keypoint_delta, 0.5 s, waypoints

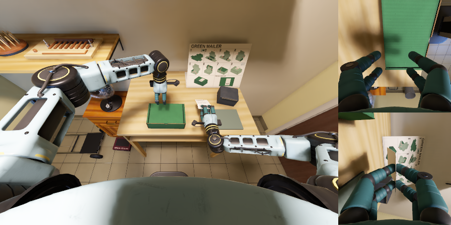R 204 524 358, 2 21 98, 0 -98 21, 0, tips 19 -3 130, 19 7 131, -19 6 130, -19 -4 128. L -43 492 401, 0 100 0, -1 0 -100, 50, tips 18 33 131, 19 -33 131, -19 -33 131, -19 33 131. Base. Head 0 58. Camera 1523, 0 85 53, 100 0 0

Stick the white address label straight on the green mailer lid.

R352508459499501500499501500t500518489i500471481m500472482r500521485 L499500500501500504501500495t500500500i500501499m500500500r500500500 B500500500
